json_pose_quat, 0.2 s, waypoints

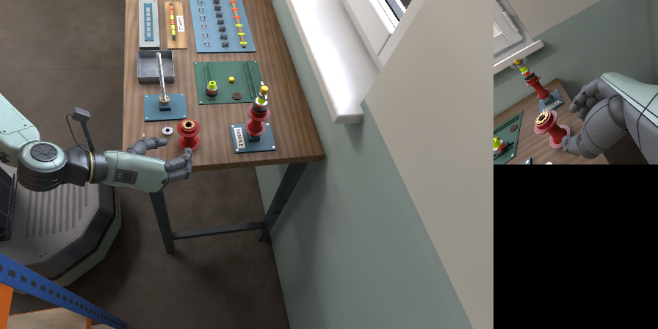R 543 -241 838, 58 64 -50, 72 -69 -5, 44, tips 19 25 149, 31 88 150, 8 88 150, -13 48 80. Base. Camera 529 -666 1467, 23 48 -85, 96 -24 13
{"arm": {"position": [0.543, -0.241, 0.838], "rotation": [0.217, -0.801, -0.328, -0.451], "gripper": 0.044, "thumb": [0.019, 0.025, 0.149], "index": [0.031, 0.088, 0.150], "middle": [0.008, 0.088, 0.150], "ring": [-0.013, 0.048, 0.080]}, "base": [0.000, 0.000, 0.000]}

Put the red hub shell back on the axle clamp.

{"arm": {"position": [0.557, -0.223, 0.828], "rotation": [0.218, -0.801, -0.329, -0.451], "gripper": 0.043, "middle": [0.008, 0.087, 0.150], "ring": [-0.013, 0.049, 0.080]}}
